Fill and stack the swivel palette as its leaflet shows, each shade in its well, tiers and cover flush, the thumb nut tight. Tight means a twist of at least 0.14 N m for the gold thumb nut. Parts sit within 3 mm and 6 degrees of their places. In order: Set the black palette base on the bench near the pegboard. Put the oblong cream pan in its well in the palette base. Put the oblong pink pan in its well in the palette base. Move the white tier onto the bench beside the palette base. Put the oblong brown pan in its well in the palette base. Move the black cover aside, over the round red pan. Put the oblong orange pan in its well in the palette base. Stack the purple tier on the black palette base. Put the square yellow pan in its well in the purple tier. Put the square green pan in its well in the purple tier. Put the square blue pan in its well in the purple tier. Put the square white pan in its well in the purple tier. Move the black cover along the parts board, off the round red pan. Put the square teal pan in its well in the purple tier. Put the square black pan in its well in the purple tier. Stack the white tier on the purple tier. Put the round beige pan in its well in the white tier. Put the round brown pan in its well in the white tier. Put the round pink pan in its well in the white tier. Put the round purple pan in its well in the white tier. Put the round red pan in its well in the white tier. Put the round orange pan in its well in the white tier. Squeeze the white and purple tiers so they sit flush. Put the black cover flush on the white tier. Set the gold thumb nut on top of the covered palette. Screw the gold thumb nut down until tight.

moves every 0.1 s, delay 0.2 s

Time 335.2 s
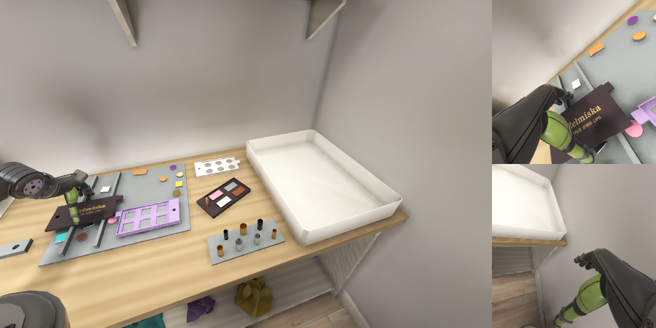C538 R604572283500600500538500592096t515488623i521606624m504606625r487607622l472604602e631550198 L371617357500600498530498405096t515513623i521394624m504393625r487392621l472395601e373544263

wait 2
Lm500501500
Li499500500m500518499r500509501l500502501
Li497500500m501545487r500539496l500517506
Li495501500m502557464r502564470l505552499
Lt500499500m502544453r503555450l507564472
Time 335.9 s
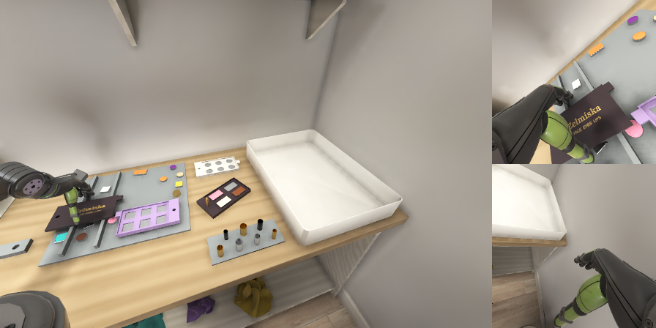C538 R604572283500600500538500592096t515488623i521606624m504606625r487607622l472604602e631550197 L371618357500600498530498405096t515513623i520394624m504403625r487398622l472396602e373544263

Lm502520463r502528453l506547455
Li499500500m501505482r501506474l502517461
Lm500501494r500501493l500500483
Lr500500498l501500496
Lr500500498l501500498
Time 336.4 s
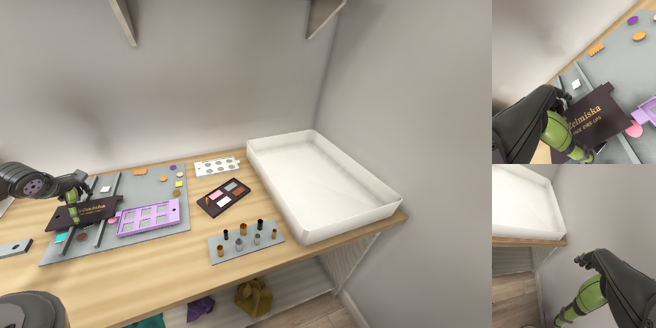C538 R604572283500600500538500592096t515488623i521606624m504606625r487607622l472604602e631550197 L371618357500600498530498405071t515512623i516394624m506456576r490460570l478462564e373544263

L501496501t500485502i500516502r500499496l500499497
L502489503t500483499i500518498l500499497
L505484512t500484496i500516496
L510486528500501500500t499489490i500513484
L516492544500502500500t500489484i500511485
L519497555500504500500t501489487i501510489
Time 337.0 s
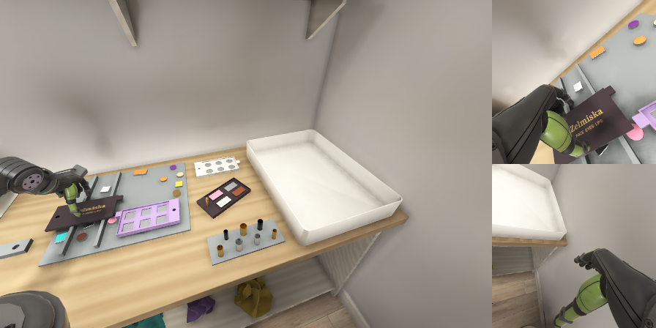C538 R604572283500600500538500592096t515488623i521606624m504606625r487607622l472604602e631550198 L372614359500600498530498405046t516495623i515413623m506456574r490460566l479461560e373544264

L521499561501505500500t500495496i500500499
L522499562502505500500t500493498i501506497m500500498r500500498l500500499
L522500561502505500500t500498498i500503499m501500500r501500500l501500500
L521503560501506501500t500499497i500502498m500500501r500500501l500500501
L519511553501505501500t501499498i500500501m500500501r500500501l500500501
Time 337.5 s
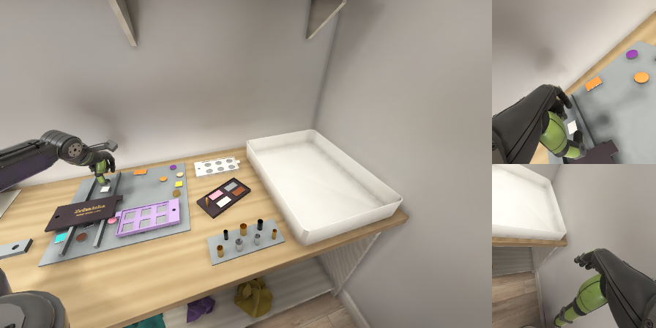C538 R604572283500600500538500592096t515488623i521606624m504606625r487607622l472604602e631550197 L381612387501600498523498403028t516483609i516424609m506456574r490460566l479461559e380552289

L513525536502503501500t501496499i501505499m500500499r500500499l500500499
L506533518t501500500i500501500m500500499r500500499l500500499e521513520
L501528506t500497500i501504499
L499516500t500501501i500497501m500500501r500500501l500500501
L499507498
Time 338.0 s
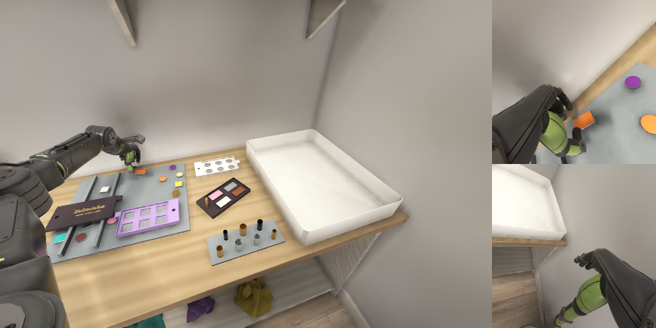C538 R604572283500600500538500592096t515488623i521606624m504606625r487607622l472604602e630550197 L389622410501600499516499401020t517478606i517430607m506456574r490460565l479461559e397561312

Lt500501500
L500499500500500500500
hold
L500498499
L500500498
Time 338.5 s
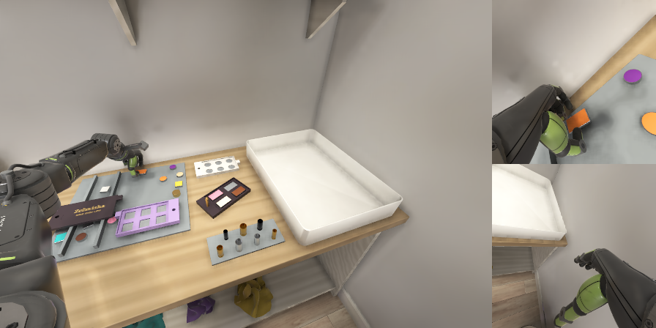C538 R604572283500600500538500592096t515488623i521606624m504606625r487607622l472604602e630550197 L389627411500600500516500401022t517479607i517427608m506456574r490460566l478461560e398563313

L500504498
L500507498
L500507498
L500505498
L501502498
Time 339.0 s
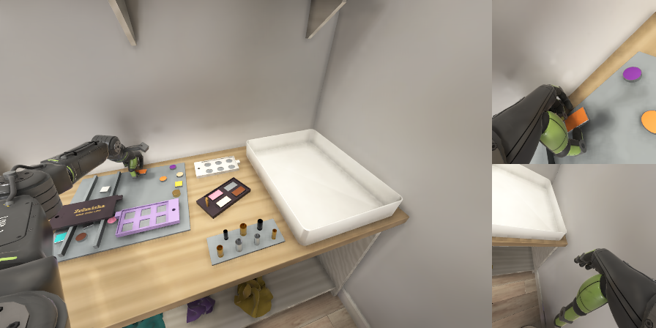C538 R604572283500600500538500592096t515488623i521606624m504606625r487607622l472604602e630550197 L389629411500600500516500401022t517479606i517427608m506456574r490460566l478461560e398564313

Li499500500
L500500499500500501500
L500500499
hold
hold
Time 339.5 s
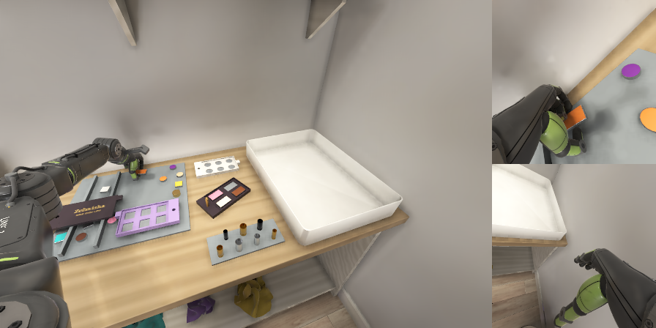C538 R604572283500600500538500592096t515488623i521606624m504606625r487607622l472604602e630550197 L389630410500600500516500401022t517479606i517427607m506456574r490460566l478461560e398564313

Lt500495500i500505501
hold
hold
Li501505500
Li501505500
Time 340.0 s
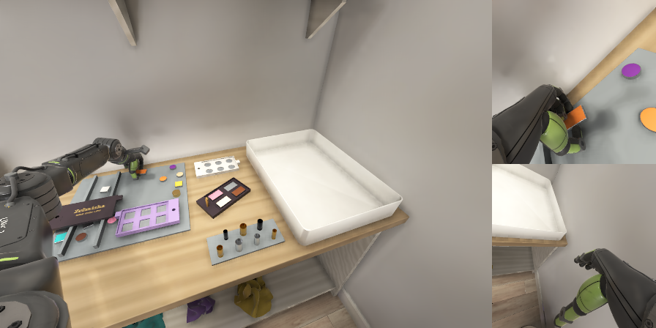C538 R604572283500600500538500592096t515488623i521606624m504606625r487607622l472604602e630550197 L389630410500600500516500401016t517475606i517431608m506456574r490460566l478461560e398564313

Lt501498500
Lt500500499i500501499m500500499r500500499l500500499
Lt500497499i500502499m500500497r500500497l501500497
L501496499
L502488499t500495499i500504499m500500497r500500497
